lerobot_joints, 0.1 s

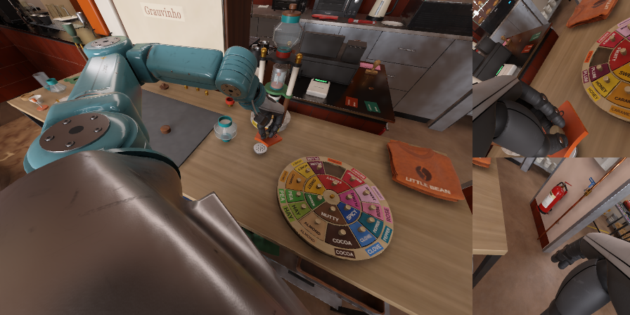R joints -5 49 49 139 55 -109 27, 328 -459 202, 0 0 -100, 94 -34 0, 96, tips 15 -12 123, 21 106 124, 4 106 125. L joints 95 80 -85 141 61 -73 61, 408 282 189, -1 0 -100, -100 6 1, 7, tips 16 -36 124, 24 -57 125, 7 -58 124. Torso joints 313. Base. Head 52 52. Camera 113 59 522, 39 49 -78, 78 -62 0
{"right_j1.pos": -5.3, "right_j2.pos": 48.7, "right_j3.pos": 48.9, "right_j4.pos": 139.4, "right_j5.pos": 55.3, "right_j6.pos": -108.6, "right_j7.pos": 27.4, "right_grip.pos": 100, "right_thumb_x.pos": 15.1, "right_thumb_y.pos": -12.1, "right_thumb_z.pos": 123.1, "right_index_x.pos": 21.2, "right_index_y.pos": 105.7, "right_index_z.pos": 124.2, "right_middle_x.pos": 4.1, "right_middle_y.pos": 106.4, "right_middle_z.pos": 125.3, "left_j1.pos": 95.3, "left_j2.pos": 79.6, "left_j3.pos": -85.0, "left_j4.pos": 140.5, "left_j5.pos": 61.0, "left_j6.pos": -73.4, "left_j7.pos": 61.2, "left_grip.pos": 7, "left_thumb_x.pos": 15.6, "left_thumb_y.pos": -35.5, "left_thumb_z.pos": 124.1, "left_index_x.pos": 24.1, "left_index_y.pos": -57.1, "left_index_z.pos": 125.1, "left_middle_x.pos": 6.7, "left_middle_y.pos": -58.2, "left_middle_z.pos": 124.5, "t1.pos": 313.2, "forward.pos": 0.0, "left.pos": 0.0, "turn_left.pos": 0.0, "pan.pos": 51.7, "tilt.pos": 51.6}

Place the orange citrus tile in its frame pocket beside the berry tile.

{"right_j1.pos": -5.2, "right_j2.pos": 48.7, "right_j3.pos": 49.1, "right_j4.pos": 139.4, "right_j5.pos": 55.5, "right_j6.pos": -108.7, "right_j7.pos": 27.3, "right_grip.pos": 100, "right_thumb_x.pos": 15.0, "right_thumb_y.pos": -12.0, "right_thumb_z.pos": 123.1, "right_index_x.pos": 21.2, "right_index_y.pos": 105.6, "right_index_z.pos": 124.3, "right_middle_x.pos": 4.0, "right_middle_y.pos": 106.3, "right_middle_z.pos": 125.3, "left_j1.pos": 96.0, "left_j2.pos": 60.4, "left_j3.pos": -86.4, "left_j4.pos": 132.0, "left_j5.pos": 56.2, "left_j6.pos": -81.3, "left_j7.pos": 74.4, "left_grip.pos": 0, "left_thumb_x.pos": 15.7, "left_thumb_y.pos": -42.2, "left_thumb_z.pos": 122.3, "left_index_x.pos": 23.1, "left_index_y.pos": -54.2, "left_index_z.pos": 124.1, "left_middle_x.pos": 6.3, "left_middle_y.pos": -54.8, "left_middle_z.pos": 123.1, "t1.pos": 312.6, "forward.pos": 0.1, "left.pos": -0.1, "turn_left.pos": 0.0, "pan.pos": 51.7, "tilt.pos": 51.6}
